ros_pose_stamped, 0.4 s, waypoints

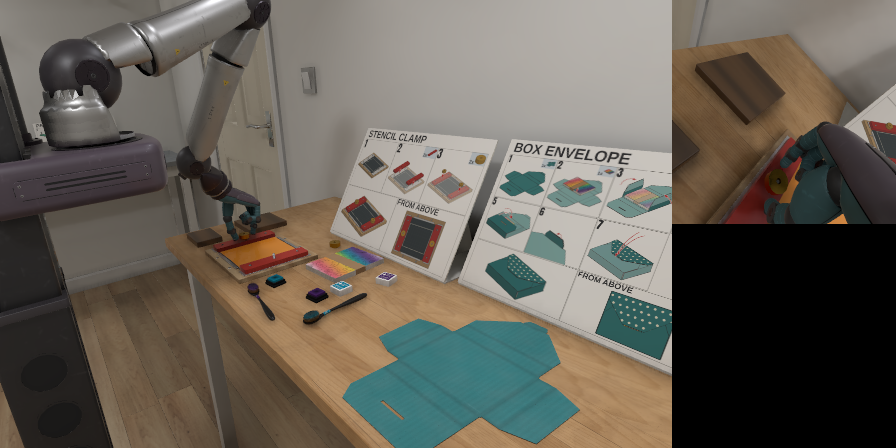R 367 211 42, 0 0 -100, 97 24 0, 24, tips 15 20 124, 15 74 126, 6 43 74, -10 40 66, -21 39 60. Base. Camera -23 -863 419, 50 80 -32, 83 -55 -8
pose: {position: {x: 0.3670, y: 0.2110, z: 0.0416}, orientation: {x: 0.617, y: 0.787, z: 0.000, w: 0.002}}
gripper: {position: 0.0238}
thumb: {thumb_x: 0.0149, thumb_y: 0.0199, thumb_z: 0.1239}
index: {index_x: 0.0148, index_y: 0.0742, index_z: 0.1264}
middle: {middle_x: 0.0061, middle_y: 0.0433, middle_z: 0.0738}
ring: {ring_x: -0.0097, ring_y: 0.0404, ring_z: 0.0659}
little: {little_x: -0.0210, little_y: 0.0388, little_z: 0.0597}
base: {forward: 0.0000, left: 0.0000, turn_left: 0.000}

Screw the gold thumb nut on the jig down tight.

pose: {position: {x: 0.3675, y: 0.2111, z: 0.0395}, orientation: {x: 0.617, y: 0.787, z: 0.001, w: 0.002}}
gripper: {position: 0.0140}
thumb: {thumb_x: 0.0148, thumb_y: 0.0279, thumb_z: 0.1249}
index: {index_x: 0.0148, index_y: 0.0652, index_z: 0.1264}
middle: {middle_x: 0.0058, middle_y: 0.0436, middle_z: 0.0736}
ring: {ring_x: -0.0098, ring_y: 0.0404, ring_z: 0.0656}
little: {little_x: -0.0207, little_y: 0.0388, little_z: 0.0597}
base: {forward: -0.0002, left: -0.0002, turn_left: 0.000}
